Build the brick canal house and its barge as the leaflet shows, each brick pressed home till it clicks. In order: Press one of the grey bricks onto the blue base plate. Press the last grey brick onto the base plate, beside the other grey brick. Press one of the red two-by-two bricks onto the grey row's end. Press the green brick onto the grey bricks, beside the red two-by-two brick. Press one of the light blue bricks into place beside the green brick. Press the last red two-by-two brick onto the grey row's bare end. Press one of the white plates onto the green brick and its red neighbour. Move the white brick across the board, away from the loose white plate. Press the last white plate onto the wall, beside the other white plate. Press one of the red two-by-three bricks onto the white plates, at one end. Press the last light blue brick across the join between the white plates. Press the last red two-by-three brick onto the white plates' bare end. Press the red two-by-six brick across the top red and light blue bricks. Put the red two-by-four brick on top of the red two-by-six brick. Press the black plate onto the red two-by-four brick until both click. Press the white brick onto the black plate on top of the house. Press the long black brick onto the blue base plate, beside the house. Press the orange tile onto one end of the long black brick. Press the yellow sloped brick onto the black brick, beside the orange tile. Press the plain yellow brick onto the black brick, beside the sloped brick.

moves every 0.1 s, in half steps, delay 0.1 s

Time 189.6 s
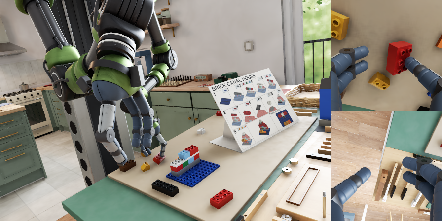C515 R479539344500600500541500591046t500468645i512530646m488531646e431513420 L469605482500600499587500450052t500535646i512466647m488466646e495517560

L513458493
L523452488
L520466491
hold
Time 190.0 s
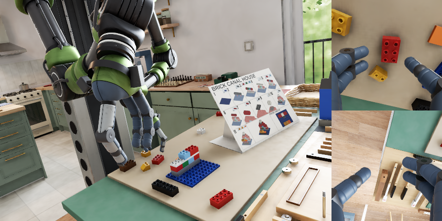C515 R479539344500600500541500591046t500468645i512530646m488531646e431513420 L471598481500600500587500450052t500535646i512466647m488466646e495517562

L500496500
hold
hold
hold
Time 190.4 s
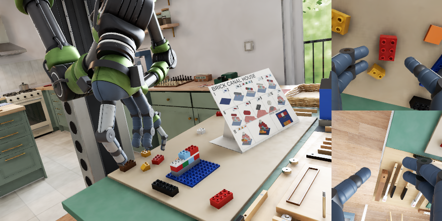C515 R479539344500600500541500591046t500468645i512530646m488531646e431513420 L472597481500600500587500450052t500535646i512466647m488466646e495516563

L500528500t500497500i500503500m500503500
L502558499502498499500t500496499m500502500
L502572499t500490498i500508499m500507499
L500566500t500497500i500502500m500502500
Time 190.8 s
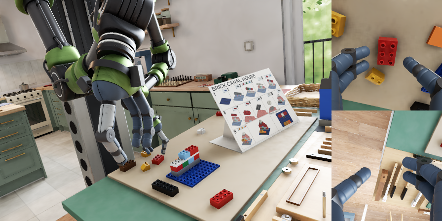C515 R479539344500600500541500591046t500468645i512530646m488531646e431513420 L472603480500600500587500451047t500532645i512468647m488467646e494517561

L498542501t500502500i500499500
Lt500504501
Li500498500
hold
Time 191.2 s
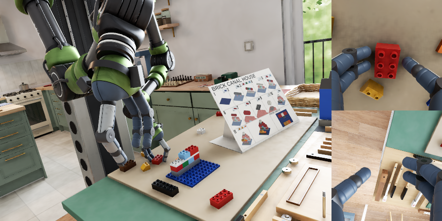C515 R479539344500600500541500591046t500468645i512530646m488531646e431513420 L472611480500600501587500451045t500532646i512469647m488469646e492518558

hold
Lt500495500i500505500m500505500
hold
Lt500495500i500505500
Lt500495500i500505500m500505500
Lt500495500i500505500m500505500
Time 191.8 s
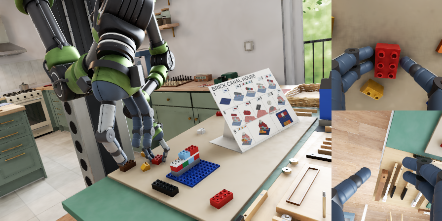C515 R479539344500600500541500591046t500468645i512530646m488531646e431513420 L472610480500600500587500451037t500527646i512473647m488474646e492518558

Lt500495500i500505500
Lt500495500i500505500m500505500
Lt500496498i500503499m500503499
Lt500486495i500510497m500510497
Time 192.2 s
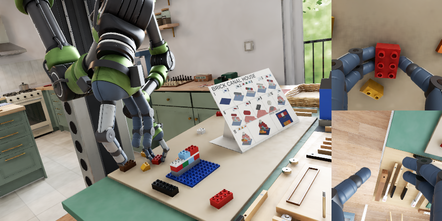C515 R479539344500600500541500591046t500468645i512530646m488531646e431513420 L472610480500600500587500451028t500523646i512477647m488477647e492518558

Lt500477490i500517494m500517494
Lt500475489i500519493m500519493
Li500520492m500520492
L498486501i500521492
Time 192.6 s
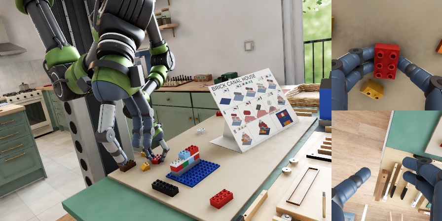C515 R479539344500600500541500591046t500468645i512530646m488531646e431513420 L472610480500600500587500451025t500520644i512478646m488478646e492518558

L500462500
L508438487500504500500
L522424467501510502500
L536426441501516502500
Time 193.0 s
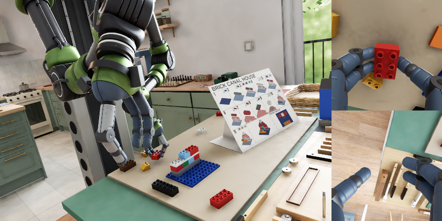C515 R479539344500600500541500591046t500468645i512530646m488531646e431513420 L473603479500600500587500450025t500520644i512478646m488478646e492518560

L549436421501522502500
L556448411501524502500
L561454407501524502500
L560460405501524502500
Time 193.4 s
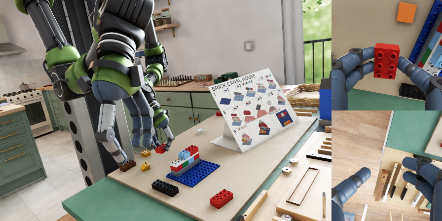C515 R478539344500600500541500591046t500468645i512530646m488531646e431513420 L481593465498600502580503440025t500520644i512478646m488478646e484519560

L560466405500526500500
L549484423500522500500
L533510450500514500500
L515524478500508500500
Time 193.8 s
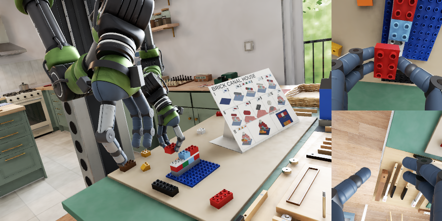C515 R479539344500600500541500591046t500468645i512530646m488531646e431513420 L491588450497600503570504429025t500520644i512478646m488478646e478522548

L504520492
hold
L499502503
hold
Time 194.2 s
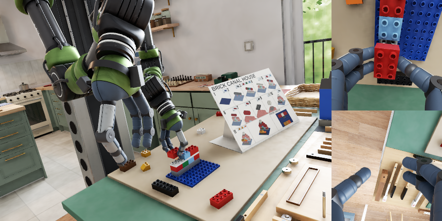C515 R478539344500600500541500591046t500468645i512530646m488531646e431513420 L492591448497600503569504427025t500520644i512478646m488478646e477522545

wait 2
L501500502
L500504500501500497500
L501516502t500478491m500521492
L500526500
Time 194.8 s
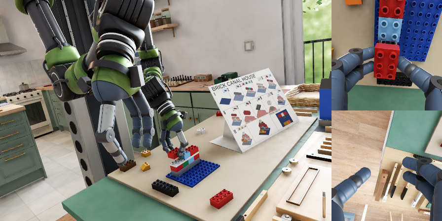C515 R479539344500600500541500591046t500468645i512530646m488531646e431513420 L493592448498600503569504427025t500520644i512478646m488478646e477522544

L501526502
L500520500
L500512500
L501508502
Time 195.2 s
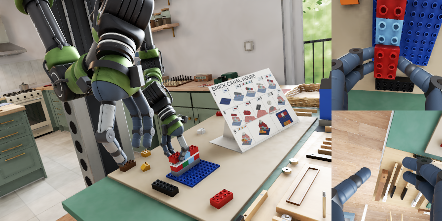C515 R478539344500600500541500591046t500468645i512530646m488531646e431513420 L493596448498600504569504427025t500521644i512478646m488478646e477523543

L499506503
L499504504
L498504507
hold
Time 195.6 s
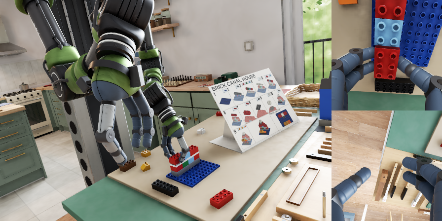C515 R478539344500600500541500591046t500468645i512530646m488531646e431513420 L493597448498600503569504427025t500521644i512478646m488478646e477523543

L500512506
L499518503
L499524503
L499528503t500477490i500519494m500519494
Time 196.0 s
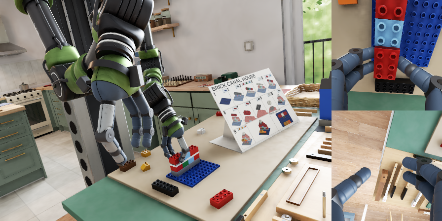C515 R478539344500600500541500591046t500468645i512530646m488531646e431513420 L493597448498600503569503427025t500520644i512478646m488478646e477522543

hold
L499524504
L499512504
L498504507
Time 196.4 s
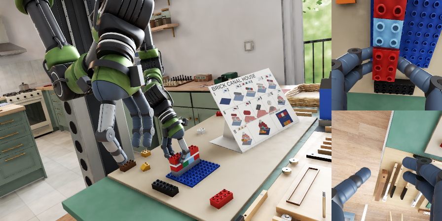C515 R478539344500600500541500591046t500468645i512530646m488531646e431513420 L493598448498600503569503427025t500519643i512477646m488477646e477523542

hold
L498504505
hold
hold
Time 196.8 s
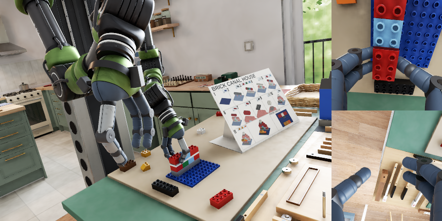C515 R479539344500600500541500591046t500468645i512530646m488531646e431513420 L493598448498600503569504427025t500519643i512477646m488477646e477523543

L498496505
L498488505
L499486504
hold
hold
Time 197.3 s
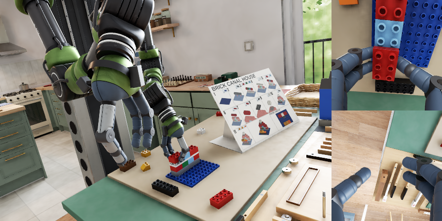C515 R478539344500600500541500591046t500468645i512530646m488531646e431513420 L493597448498600503569504427025t500519643i512477647m488477646e477523543

hold
hold
L499504498503500501500
L499508496
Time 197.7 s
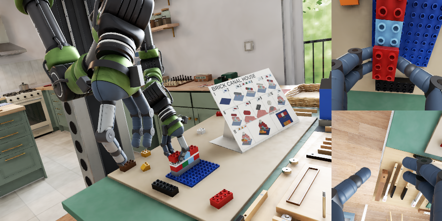C515 R478539344500600500541500591046t500468645i512530646m488531646e431513420 L493596448498600503569504427025t500519643i512477647m488477646e477522544

L499508496503500501500
L498508501
hold
L498502505
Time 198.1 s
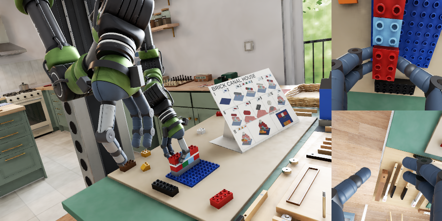C515 R479539344500600500541500591046t500468645i512530646m488531646e431513420 L493598447497600505569505427025t500519643i512477647m488477646e477523542

L498502505
L498502505
L499502504
L502502506
hold
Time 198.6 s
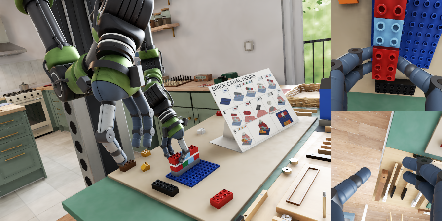C515 R478539344500600500541500591046t500468645i512530646m488531646e431513420 L493598448497600505569505427025t500519643i512477647m488477646e478523542

L503502503
L500502500
hold
Li500521492m500521492
L497502499
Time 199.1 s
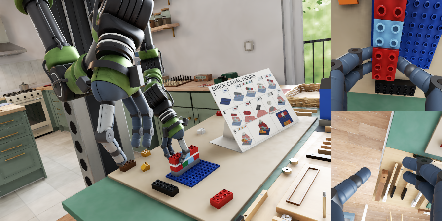C515 R478539344500600500541500591046t500468645i512530646m488531646e431513420 L493598448497600505569506427025t500519643i512477647m488477646e477523542

L498504501
L499506503
hold
L501508502
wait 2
Lt500483494i500516495m500516495
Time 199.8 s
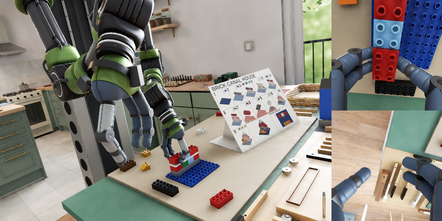C515 R478539344500600500541500591046t500468645i512530646m488531646e431513420 L493598448497600505569505427025t500519643i512477646m488477646e477523542

Lt500494498i500506499m500506499
Lt500501500i500499500m500499500
L499508503t500502500i500498500m500498500
Lt500503500i500497500m500497500
Lt500503500i500497500m500497500
Lt500503500
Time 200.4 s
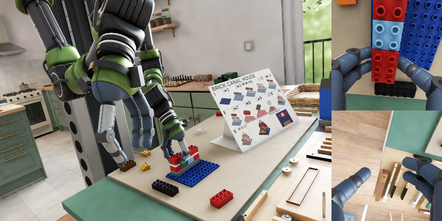C515 R479539344500600500541500591046t500468645i512530646m488531646e431513420 L493600448497600505569506427031t500522644i512474647m488474646e477523542

Lt500504501m500499500
L498492501t500504501
L498464501t500504501
L500438500t500503501
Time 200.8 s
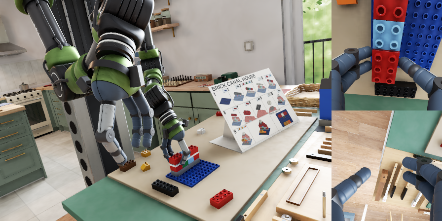C515 R478539344500600500541500591046t500468645i512530646m488531646e431513420 L493599448497600505569505427037t500526644i512472647m488472646e477523542

L501444502
L499468503
L499490503t500501500
hold
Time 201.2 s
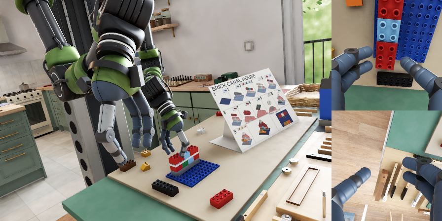C515 R478539344500600500541500591046t500468645i512530646m488531646e431513420 L493591448497600505569505427039t500529645i512472647m488472646e477522544

hold
L499500503t500496500i500504500m500504500
L498500505i500505500m500505500
Lt500496500i500505500
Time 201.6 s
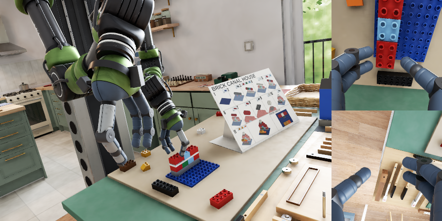C515 R479539344500600500541500591046t500468645i512530646m488531646e431513420 L493591448497600505569505427037t500528645i512473647m488474646e477523543

Lt500496500i500505500m500505500
Lt500496500i500505500m500505500
Lt500496500i500505500m500505500
Lt500496500i500505500m500505500
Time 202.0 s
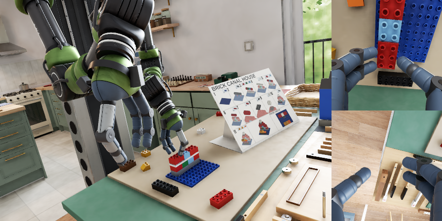C515 R478539344500600500541500591046t500468645i512530646m488531646e431513420 L493591448497600505569505427026t500523645i512479647m488479646e477522544

Lt500496500i500505500m500505500
Lt500496500i500505500m500505500
Lt500496500i500505500m500505500
Lt500496500i500505500m500505500
